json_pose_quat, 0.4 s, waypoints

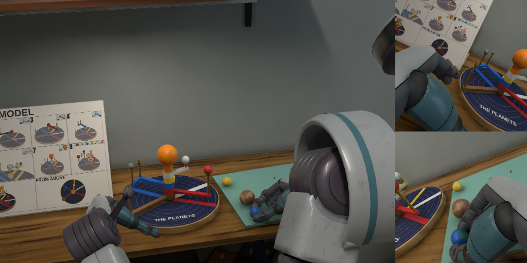R 496 198 26, 14 82 -56, 98 -17 0, 13, tips 21 34 153, 23 79 155, 9 55 83. L 418 533 103, 48 -63 -61, -82 -57 -5, 119, tips 21 14 152, 30 -130 154, 6 -130 155. Base. Camera -573 572 757, 90 -18 -40, -20 -98 -2
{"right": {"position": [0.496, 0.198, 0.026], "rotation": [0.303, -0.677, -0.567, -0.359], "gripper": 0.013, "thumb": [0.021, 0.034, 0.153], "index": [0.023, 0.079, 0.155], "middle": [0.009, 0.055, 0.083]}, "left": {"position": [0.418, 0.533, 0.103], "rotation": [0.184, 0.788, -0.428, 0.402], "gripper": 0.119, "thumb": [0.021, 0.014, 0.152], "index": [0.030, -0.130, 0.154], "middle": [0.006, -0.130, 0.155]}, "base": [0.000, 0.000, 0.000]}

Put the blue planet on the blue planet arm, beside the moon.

{"right": {"position": [0.496, 0.198, 0.032], "gripper": 0.000, "thumb": [0.022, 0.042, 0.151], "index": [0.024, 0.072, 0.153], "middle": [0.009, 0.055, 0.079]}, "left": {"position": [0.418, 0.534, 0.103], "thumb": [0.021, 0.013, 0.152], "middle": [0.006, -0.130, 0.154]}}
